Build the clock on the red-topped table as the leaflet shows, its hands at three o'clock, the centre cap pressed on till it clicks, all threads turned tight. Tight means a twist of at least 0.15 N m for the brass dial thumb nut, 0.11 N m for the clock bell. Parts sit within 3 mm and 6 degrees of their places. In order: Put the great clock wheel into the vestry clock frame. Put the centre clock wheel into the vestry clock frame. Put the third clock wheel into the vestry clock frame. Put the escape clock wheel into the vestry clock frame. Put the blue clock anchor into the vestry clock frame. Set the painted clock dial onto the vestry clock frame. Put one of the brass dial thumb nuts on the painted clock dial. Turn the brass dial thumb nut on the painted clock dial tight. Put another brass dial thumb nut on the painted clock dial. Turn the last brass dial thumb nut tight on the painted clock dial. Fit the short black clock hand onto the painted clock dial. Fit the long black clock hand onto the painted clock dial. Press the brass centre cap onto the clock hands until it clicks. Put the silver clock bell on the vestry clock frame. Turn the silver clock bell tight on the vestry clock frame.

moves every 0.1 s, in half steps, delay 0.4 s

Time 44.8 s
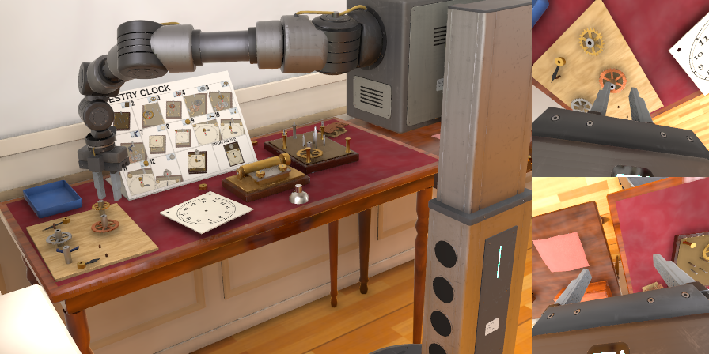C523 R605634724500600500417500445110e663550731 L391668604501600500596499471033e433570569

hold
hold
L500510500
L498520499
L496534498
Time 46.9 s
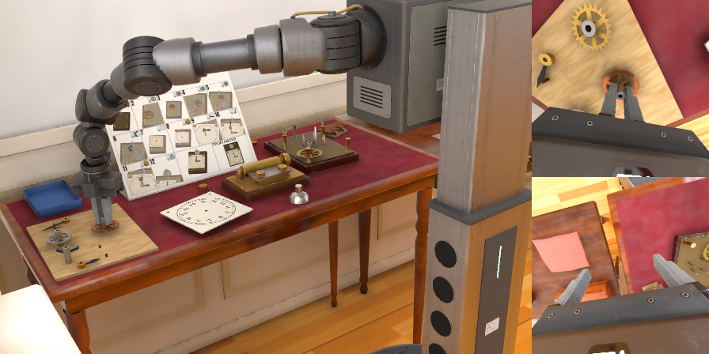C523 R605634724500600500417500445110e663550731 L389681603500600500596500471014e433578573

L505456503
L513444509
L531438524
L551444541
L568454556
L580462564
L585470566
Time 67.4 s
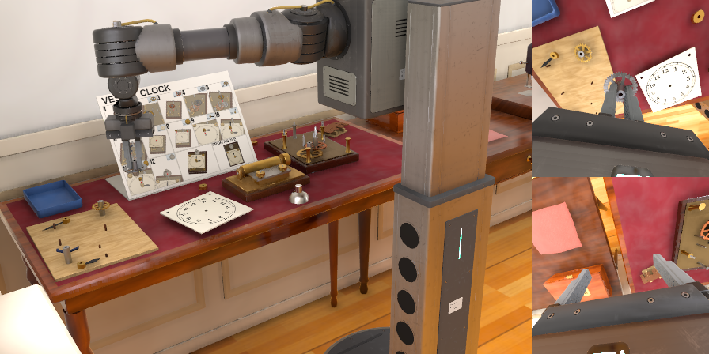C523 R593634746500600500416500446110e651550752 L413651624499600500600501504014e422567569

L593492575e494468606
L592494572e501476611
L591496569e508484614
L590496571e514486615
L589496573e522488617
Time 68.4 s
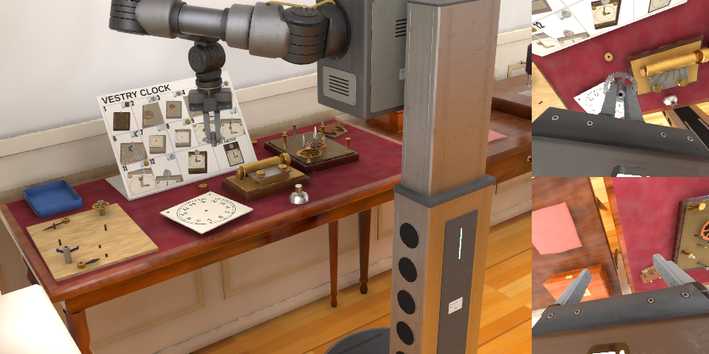C523 R593634746500600500416500446110e651550752 L460648661500600500600500505014e424555623

L590498571e569500599
L588500570e574500592
L588500572
L589498573
L590500571e593482575
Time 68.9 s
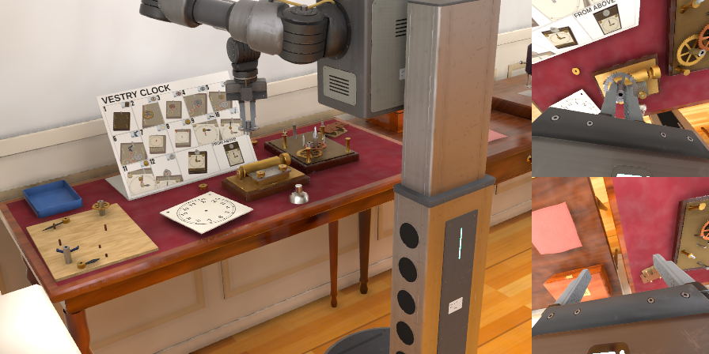C523 R593634746500600500416500446110e651550752 L483648680500600500600500505014e439554651

L590500571e598478568
L590502571e599490562
L590502571
L587506570
L583508568
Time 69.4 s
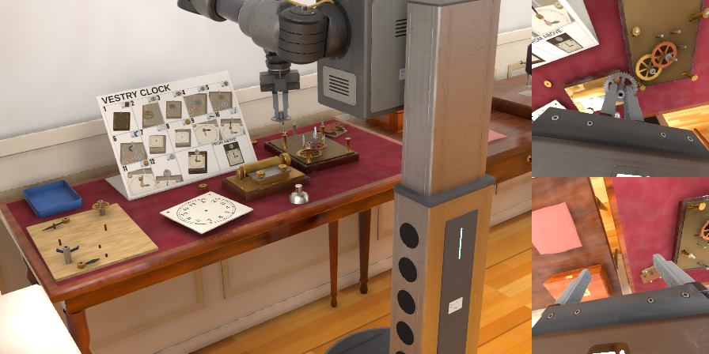C523 R593634746500600500416500446110e651550752 L506648698500600500600500505014e462552672

L569512555
L552516540
L527520522
L509520509
L497514501
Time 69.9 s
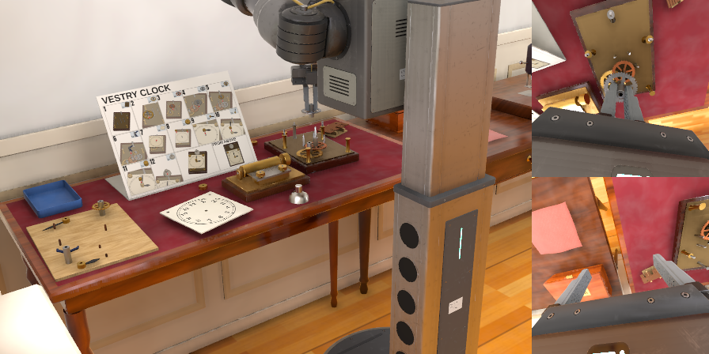C523 R593634746500600500416500446110e651550752 L527649715500600500600500505014e481554682

hold
hold
hold
L504508497
L504520495
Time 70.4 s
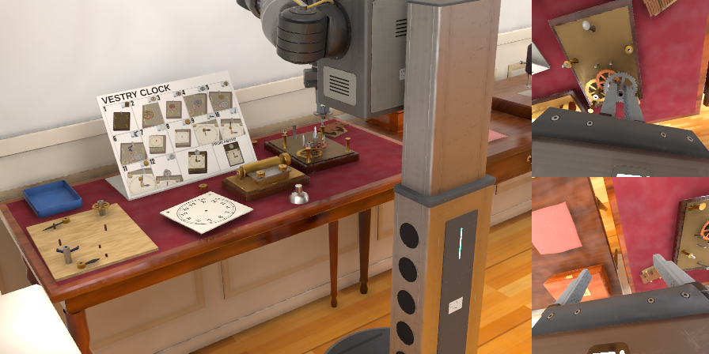C523 R593634746500600500416500446110e651550752 L534654720500600500600500505014e490559685

L502536496
L501544498
L501540498
L500530500
L500516500
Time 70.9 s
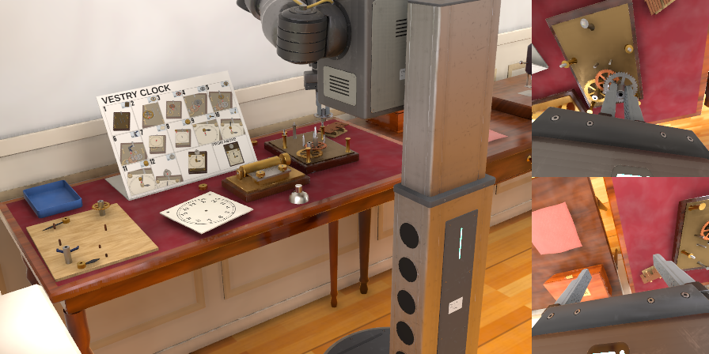C523 R593634746500600500416500446110e651550752 L534656720500600500600500505014e490560686

hold
hold
L500500500
L500504500
L498508499
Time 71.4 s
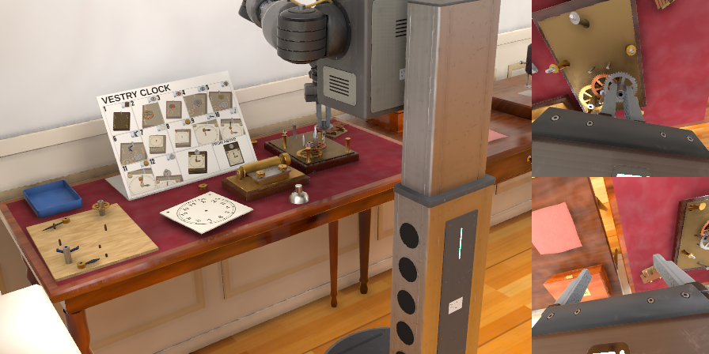C523 R593634746500600500416500446110e651550752 L534664720500600500600500505014e491567686

L499510497
L498510499
L500510500
L500510500
L500512500
L500510500
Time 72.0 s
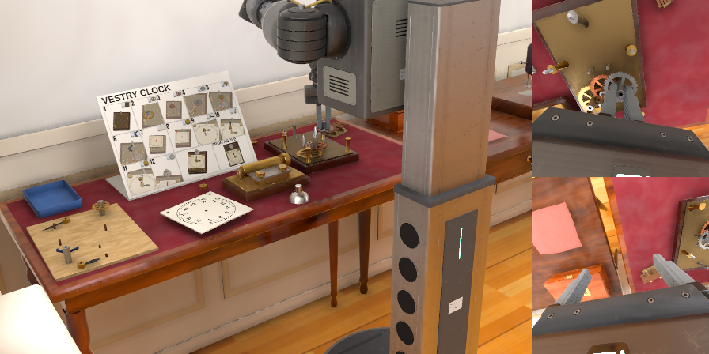C523 R593634746500600500416500446110e651550752 L534666720500600500600500505014e491568686

L500510500
L500510500
L500512500
L500512500
L500512500
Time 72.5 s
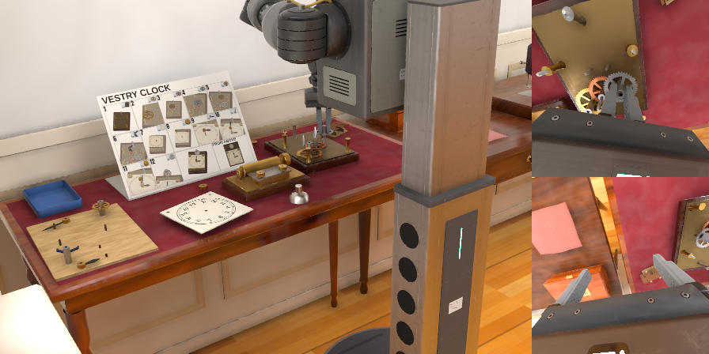C523 R593634746500600500416500446110e651550752 L534669720500600500600500505014e492570686

L500510500
L500510500
L500512500
L500510500
L500508500
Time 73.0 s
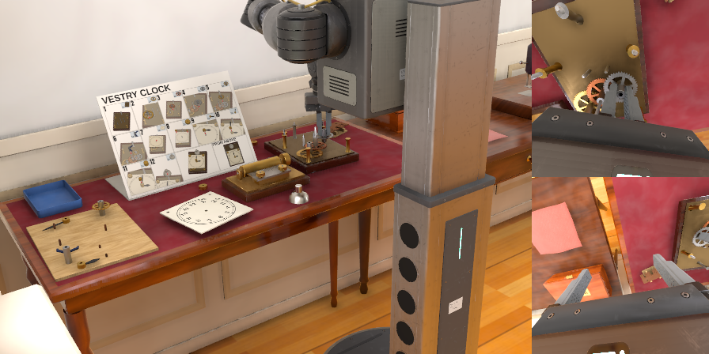C523 R593634746500600500416500446110e651550752 L534672720500600500600500505014e492572687

L500504500
L500502500
hold
hold
L500500500500500500511
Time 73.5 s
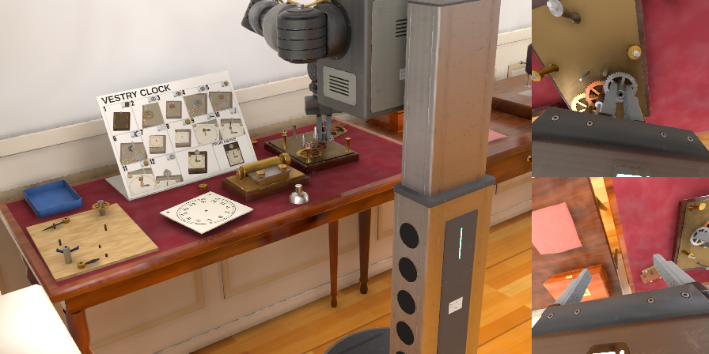C523 R593634746500600500416500446110e651550752 L534675720500600500600500505014e493574687

hold
hold
hold
L500492500
L500480500
L496460498500500500508
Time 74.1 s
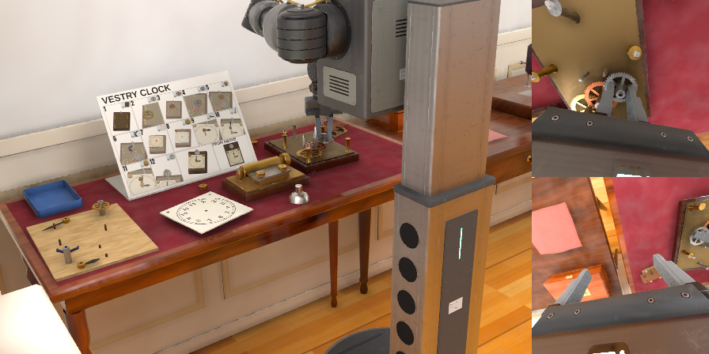C523 R593634746500600500416500446110e651550752 L534675720500600500600500505025e493574687

L490436493
L475424484
L452424471e441434479
L432436457e426438470
L416448447
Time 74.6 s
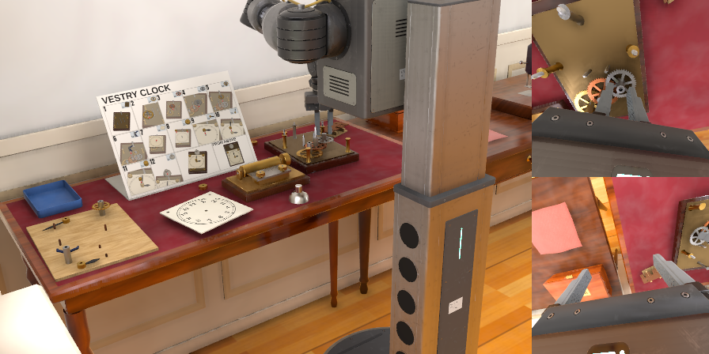C523 R593634746500600500416500446110e651550752 L534667719500600500600500504029e491569686

L406462440
L401474438
L401484438
L400492435
L400494435
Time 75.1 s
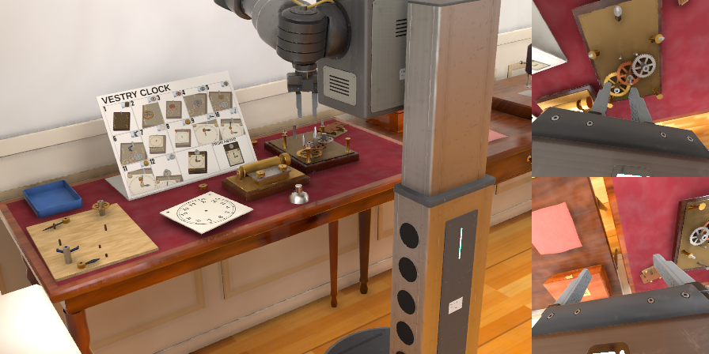C523 R593634746500600500416500446110e651550752 L516652708500600501600500505033e471555677

L402498436
L401500438e422488417
L399500437
L401500438
L402500436
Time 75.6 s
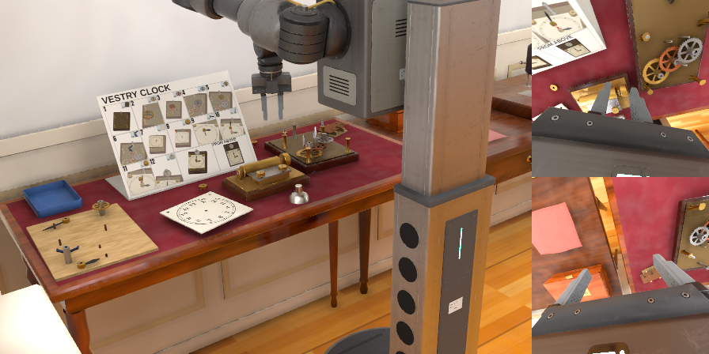C523 R593634746500600500416500446110e651550752 L491649692500600501600500504033e447552659

L400500435
L400500435
L399500437e461498400
L403500439
L403500439
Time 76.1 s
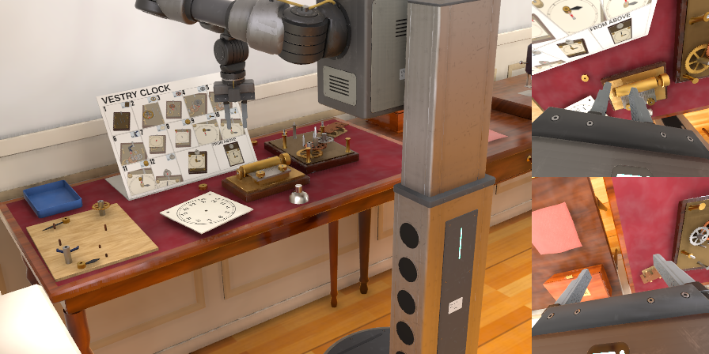C523 R593634746500600500416500446110e651550752 L468649678501600500600499504033e433551640

L404500437
L399500437
L398500434e491504412
L402500436
L403502439
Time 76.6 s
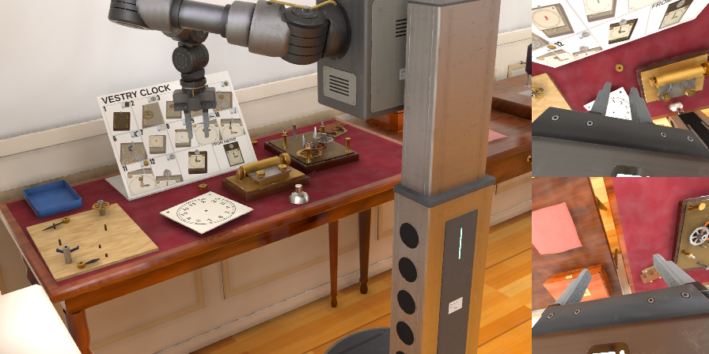C523 R593634746500600500416500446110e651550752 L442649662501600500600499504033e422552614

L402504441
L401508438
L401516438e500526458
L403522439
L408534441
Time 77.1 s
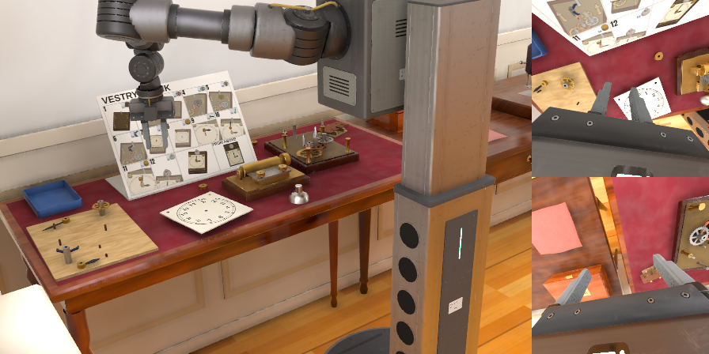C523 R593634746500600500416500446110e651550752 L414650644501600500600499504033e420556588

L413546446e498532495
L430560456e497544507
L450570470e498550514
L472568485
L489552495
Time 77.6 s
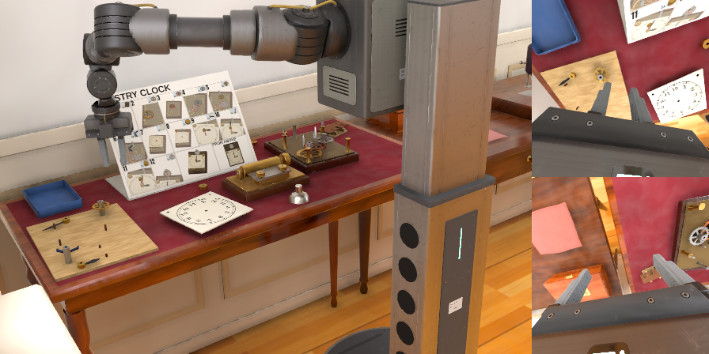C523 R593634746500600500416500446110e651550752 L389657628501600500600499505033e419562582

L499530502
hold
hold
hold
hold
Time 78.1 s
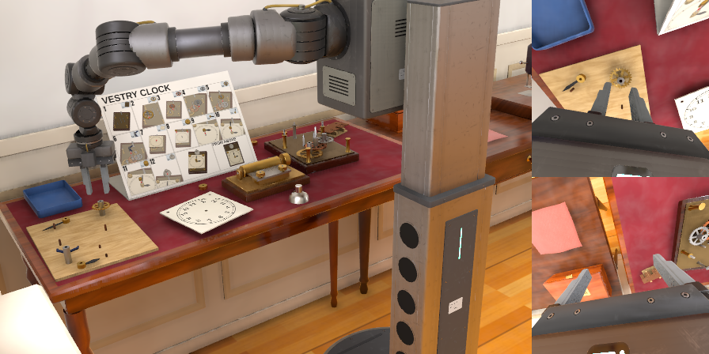C523 R593634746500600500416500446110e651550752 L382671624501600500600499504033e419571585

L500508500
L501516503
L501526503
L500532504
L500530500
L500520500
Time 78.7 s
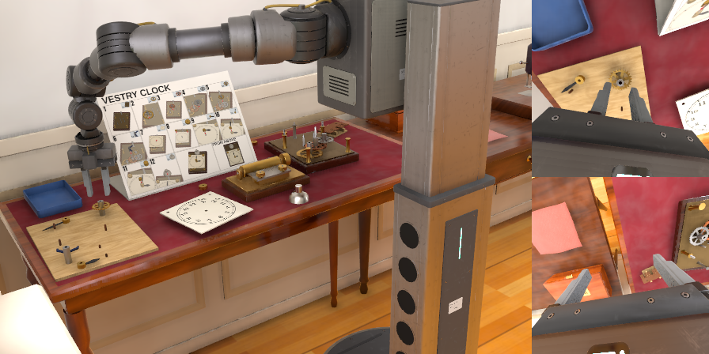C523 R593634746500600500416500446110e651550752 L382672624500600500600500505033e419571585

L500510500
hold
hold
L500500500500500500467
hold
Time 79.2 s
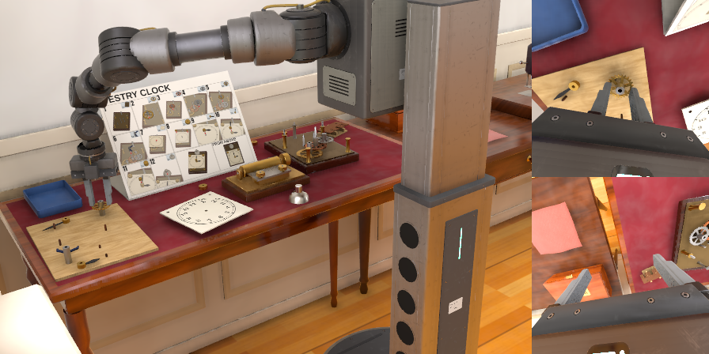C523 R593634746500600500416500446110e651550752 L382679624501600500600499505033e419575588

hold
hold
hold
hold
hold
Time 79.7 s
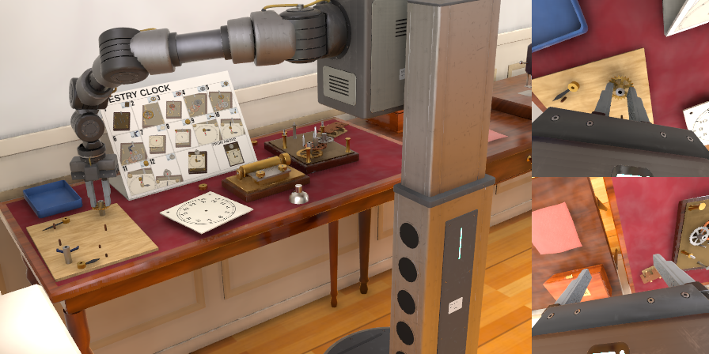C523 R593634746500600500416500446110e651550752 L382679624500600500600500505019e419575588

hold
L500486500
L502472501
L505454503
L512442508
L532436522
L554440536
L572450549
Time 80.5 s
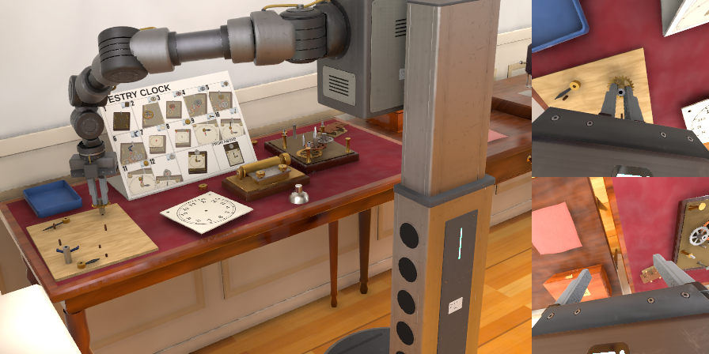C523 R593634746500600500416500446110e651550752 L382675625500600500600500505014e419573586

L583460559e499478511
L589468564e498480523
L591476565e497484534
L593480566e497488543
L592484563e500490557
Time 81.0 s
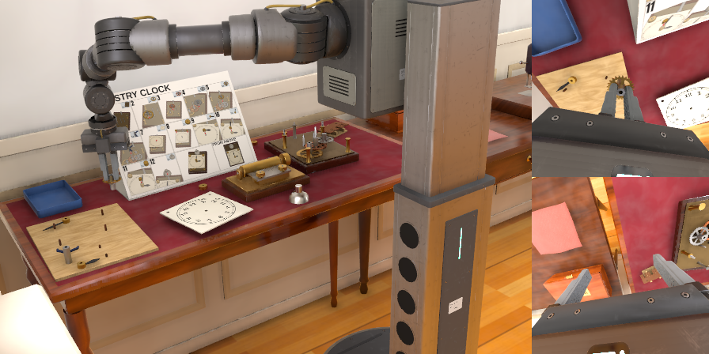C523 R593634746500600500416500446110e651550752 L392662631500600500600500505014e419568583

L594486564
L594490564
L593492566
L591492565
L593492566e516490589
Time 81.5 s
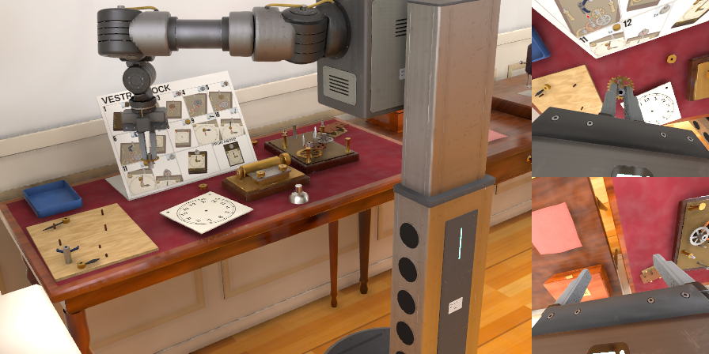C523 R593634746500600500416500446110e651550752 L418655649500600500600500505014e419563595

L595494565e523486597
L595494567e528476600
L593496566e537476604
L593496566
L594498564
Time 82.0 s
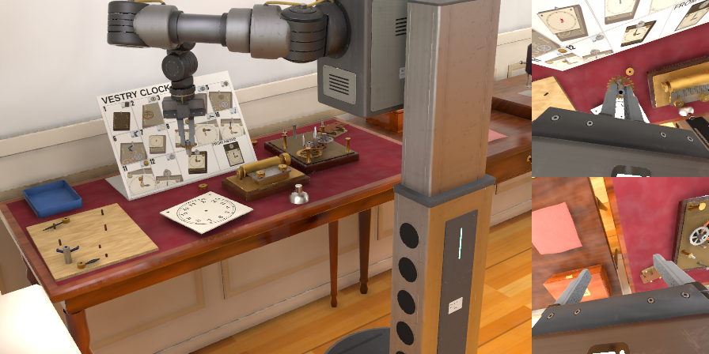C523 R593634746500600500416500446110e651550752 L439654664500600500600500505014e420562612

L594498564
L591498565
L591500565
L594500564
L594502564e575504584
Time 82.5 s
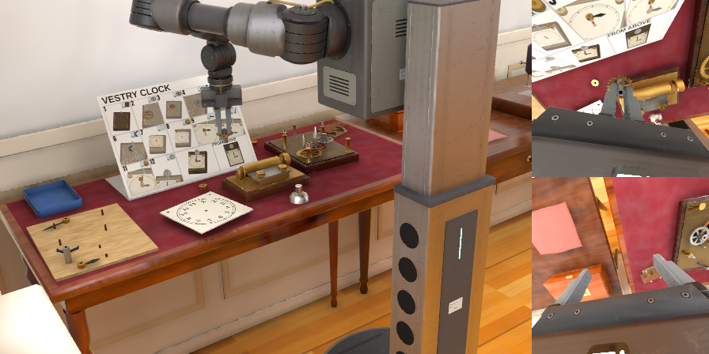C523 R593634746500600500416500446110e651550752 L466653683500600500600500505014e432559642

L593502566e582502580
L591504565e581502571
L592504563e590494567
L592506563e596490563
L593506566e603496559
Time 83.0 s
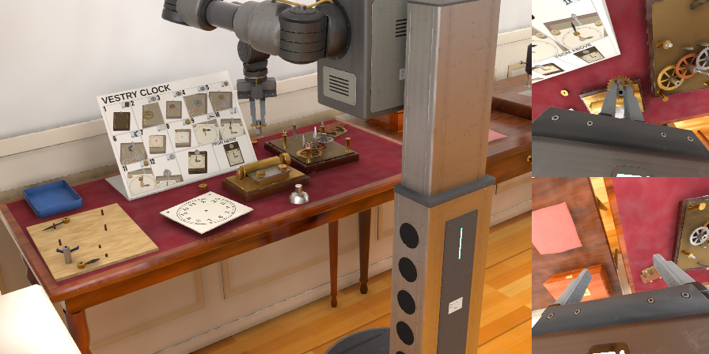C523 R593634746500600500416500446110e651550752 L490653700500600500600500505014e451560665

L590512562
L584518557
L566524547
L545528532
L521528516
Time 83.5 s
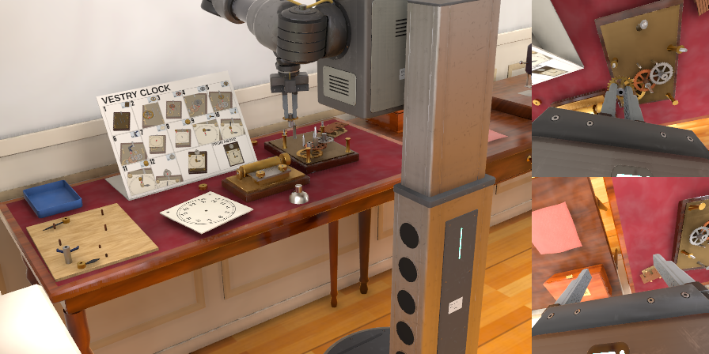C523 R593634746500600500416500446110e651550752 L514655716500600499600500505014e475560680

L506524505
L500514500
hold
hold
L501500498
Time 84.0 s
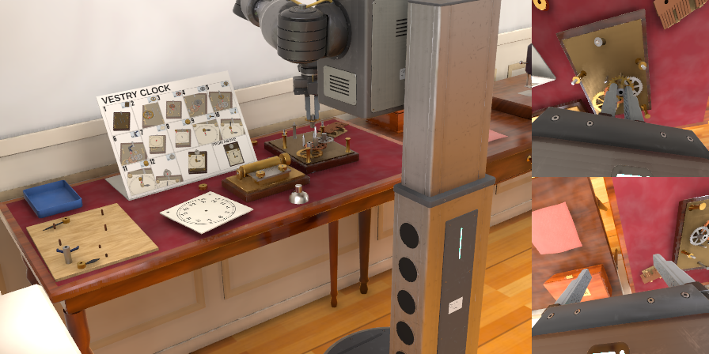C523 R593634746500600500416500446110e651550752 L526661725500600500600500505014e488566685

hold
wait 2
L500502500
L500504500
L501508498
L501508498
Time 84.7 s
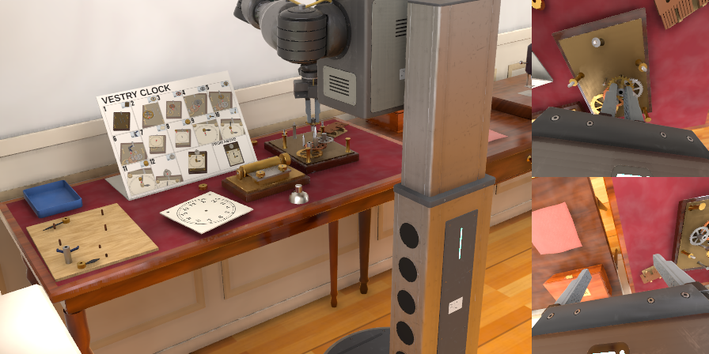C523 R593634746500600500416500446110e651550752 L526663725500600500600500505014e488567685

L500510500
L500510500
L500510500
L500510500
L500512500
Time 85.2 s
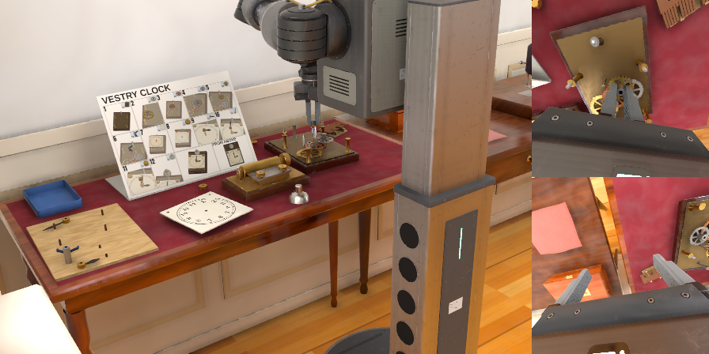C523 R593634746500600500416500446110e651550752 L526665725500600500600500505014e488568686

L500512500
L497510501
L500510500
L500510500
L500510500
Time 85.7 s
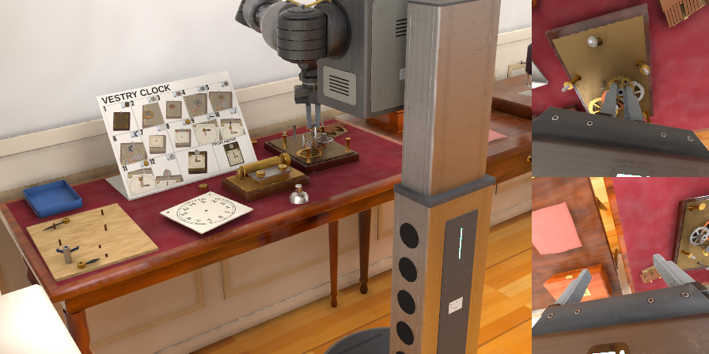C523 R593634746500600500416500446110e651550752 L527668725500600500600500505014e489570686

L499510502
L500510500
L500510500
L500512500
L500512500
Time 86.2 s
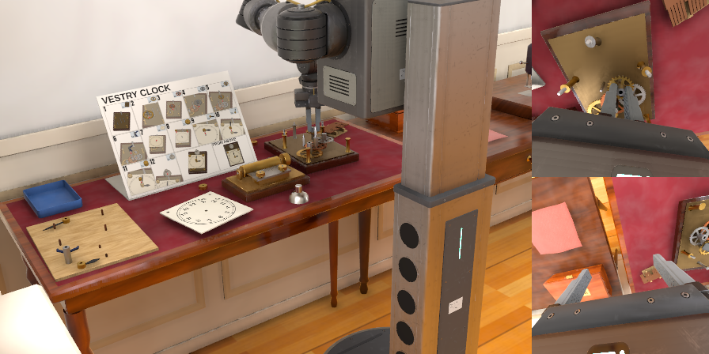C523 R593634746500600500416500446110e651550752 L527670725500600500600500505014e489572686

L500510500
L500506500
hold
hold
L499500502500500500511
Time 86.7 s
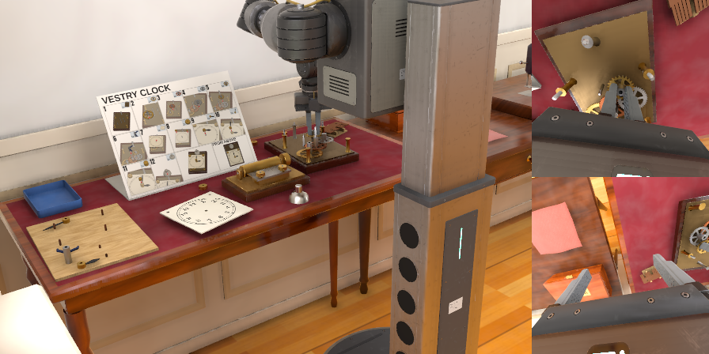C523 R593634746500600500416500446110e651550752 L527673725500600500600500505014e490574686

hold
hold
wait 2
L499488497
L499474497
L497458496
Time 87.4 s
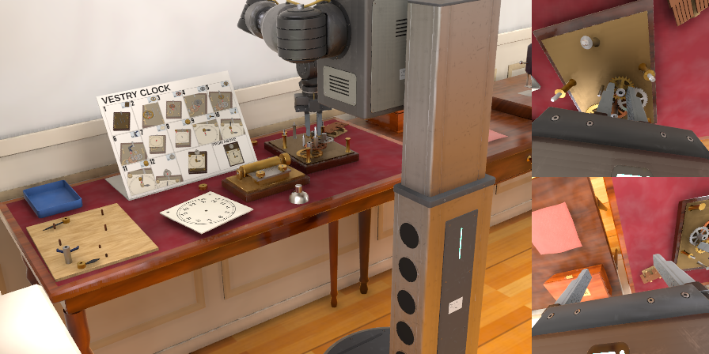C523 R593634746500600500416500446110e651550752 L527673725500600500600500505025e490575686

L494448493
L489446486
L482452478
L474458470
L469464463
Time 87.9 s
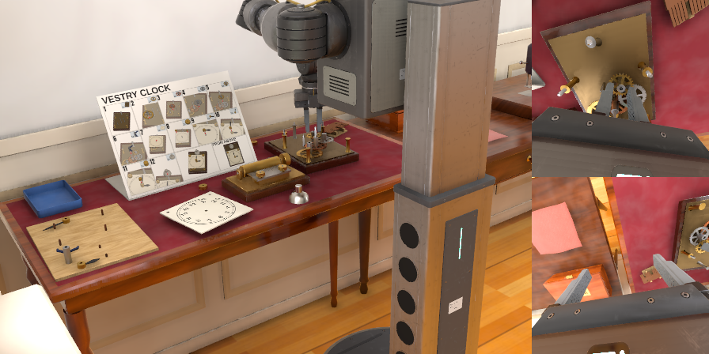C523 R593634746500600500416500446110e651550752 L526667725500600500600500504025e488569685

L462470453
L457478446
L452484442e440476467
L452490442e445480467
L464496454e455494474
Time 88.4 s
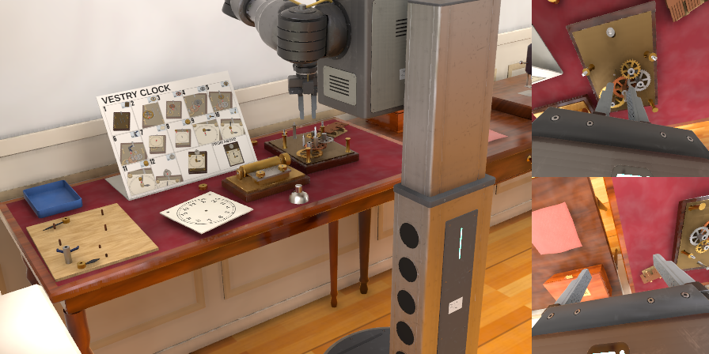C523 R593634746500600500416500446110e651550752 L520656718500600500600500505025e476561681

L476498471e473498483
L489500486e488500492
L498500495
hold
hold
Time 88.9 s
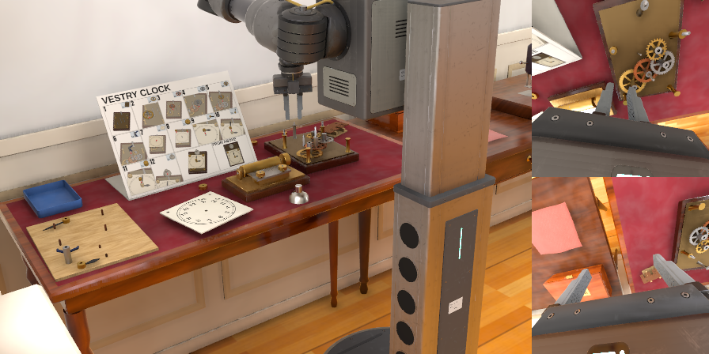C523 R593634746500600500416500446110e651550752 L510653706500600501600500505025e464558674

hold
B500500505
B500500519
R498500499 L498500499 B500500536
L495500497500498500500 B500500545
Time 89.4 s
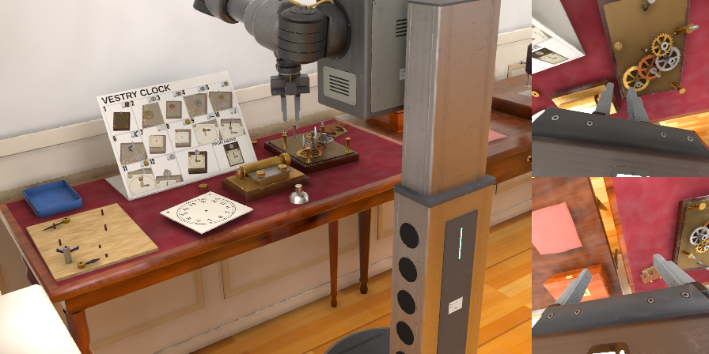C523 R593634746500600500416500446110e651550752 L509653704500600500600500505025e463558673

B500500542
L498500499 B500500527
hold
L507498504
hold
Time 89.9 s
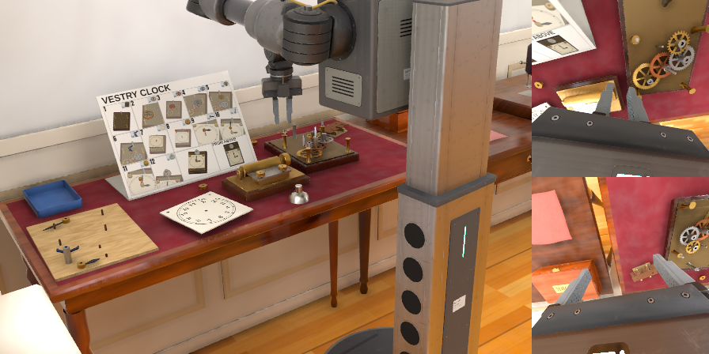C523 R579634747500600500422500438110e633550760 L499653696500600500599500516025e456558659

hold
R497498498
hold
hold
hold
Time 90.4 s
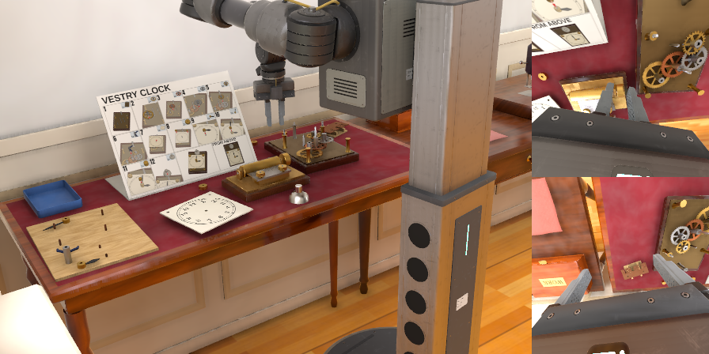C523 R575634747500600500424500435110e631550761 L497653694500600500598500519025e456558657

L503500499
hold
hold
L490500489500500500508
L479500477
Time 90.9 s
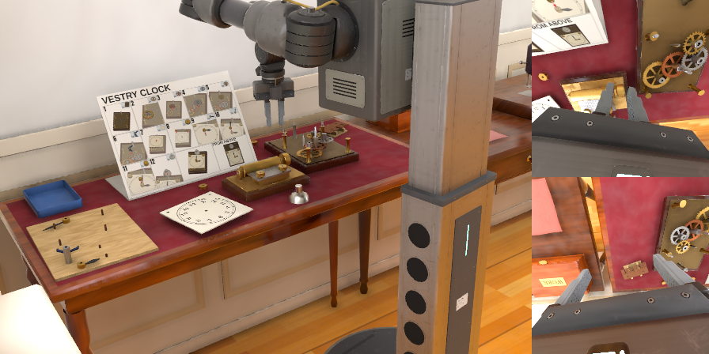C523 R575634747500600500424500435110e631550761 L497653694500600500598500519025e456558657

L460500459
L441500440
L428500424
L422500415
L421500413e436492408
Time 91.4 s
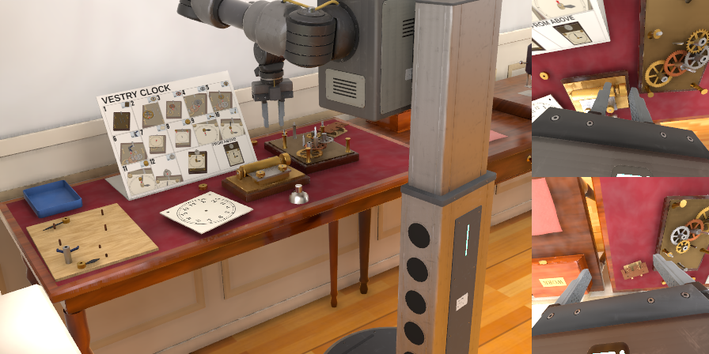C523 R575634747500600500424500435110e631550761 L494653690500600500598500519033e451558653

L421500413
L420502414
L420502414
L420502414
L422502415
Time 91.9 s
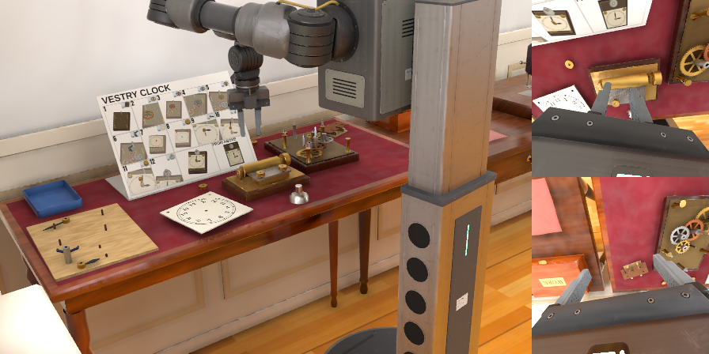C523 R575634747500600500424500435110e631550761 L477653673500600500598500519033e437557636

L422504415e473500380
L420502414e484500382
L420502414e491504382
L420504414e497508384
L422506415
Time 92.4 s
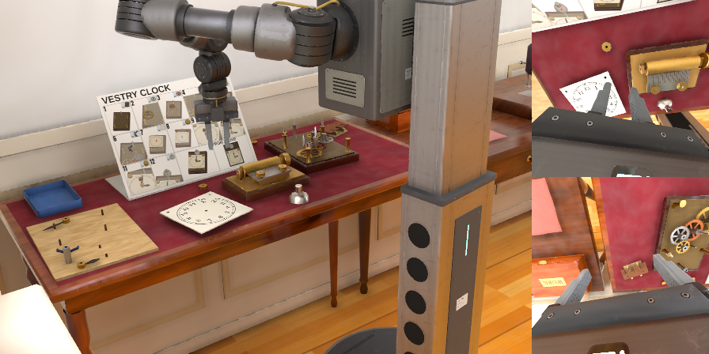C523 R575634747500600500424500435110e631550761 L455654648500600500598500519033e424558600

L420504417
L419504416
L422506415
L422508415
L422508415e522512426
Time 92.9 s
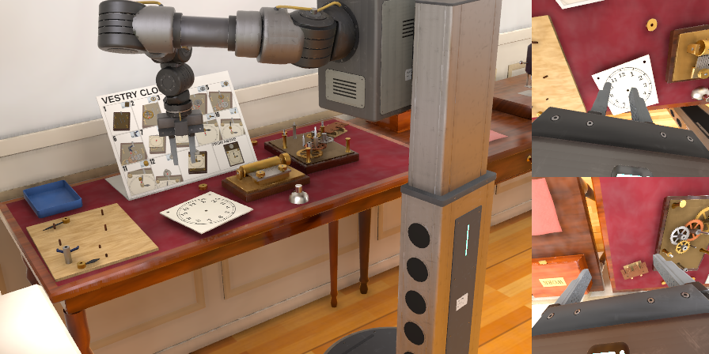C523 R575634747500600500424500435110e631550761 L434655626501600500598499519033e423560570

L420508414e522510438
L419508416
L420510417
L420512417
L420516417
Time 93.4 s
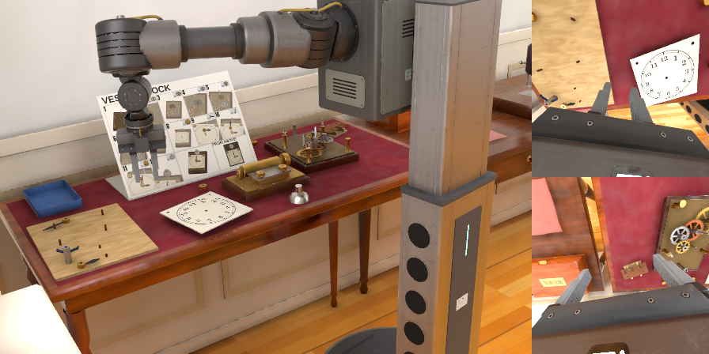C523 R575634747500600500424500435110e631550761 L413657604501600500598499519033e429564549

L420518417
L420524417
L424528422
L436534437e488524526
L451538454e490530527
